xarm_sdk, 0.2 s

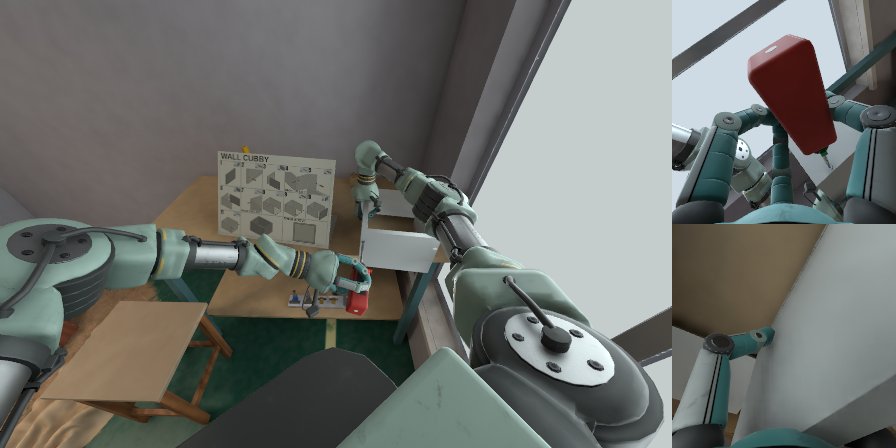R 577 -502 859, 0 0 -100, 69 72 0, 6, tips 0 -19 145, 4 6 145, -5 6 144. L 319 -291 926, -48 -77 -42, 25 34 -91, 26, tips 0 47 145, 9 -6 140, 1 -4 143. Base. Head -34 40. Camera 94 -50 1378, 63 -43 -65, -57 -82 0
right.set_servo_cartesian([577.1, -502.2, 859.1, 180.0, 0.1, 136.2])
right.set_gripper_position(39)
right.move_thumb(0.0, -19.3, 144.9)
right.move_index(3.8, 5.6, 145.3)
right.move_middle(-4.7, 5.9, 144.1)
left.set_servo_cartesian([319.3, -290.6, 925.8, -114.8, 1.6, 147.6])
left.set_gripper_position(153)
left.move_thumb(0.0, 47.1, 145.3)
left.move_index(9.1, -5.9, 140.3)
left.move_middle(1.0, -4.3, 143.3)
base.move(0.0, 0.0, 0.0)
head.move(-34.5, 40.2)

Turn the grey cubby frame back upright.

right.set_servo_cartesian([576.3, -503.1, 844.8, 181.0, 0.0, 135.9])
right.set_gripper_position(312)
right.move_thumb(0.0, 20.4, 114.2)
right.move_index(-36.4, -21.3, 88.2)
right.move_middle(34.3, -19.7, 90.5)
left.set_servo_cartesian([296.2, -272.0, 923.5, -116.0, 1.0, 146.7])
left.set_gripper_position(214)
left.move_thumb(0.0, -4.8, 122.1)
left.move_index(-25.3, 15.1, 102.9)
left.move_middle(38.0, 21.3, 88.6)
